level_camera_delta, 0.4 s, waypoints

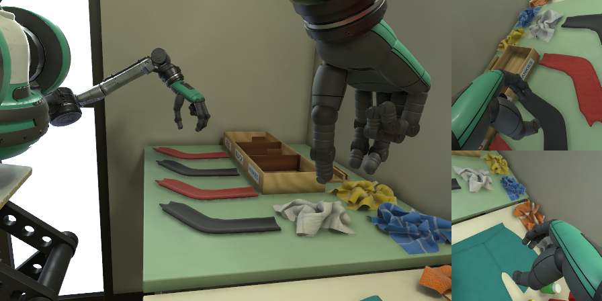R 122 99 339, -1 100 1, 78 0 63, 49, tips 15 15 125, 23 79 126, 6 79 126, -10 40 66, -22 39 59. L -100 219 1078, 1 100 -1, -94 2 35, 46, tips 15 -16 124, 24 -77 125, 6 -77 125, -10 -40 67, -21 -39 60. Base. Camera 377, 1 26 97, 100 -4 0

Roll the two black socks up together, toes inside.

R500500500500500500500t500500500m500500500r500500500l500499499 L416586598501541500499t500500500i500500500m501500500r500500500l500500500 B500500500
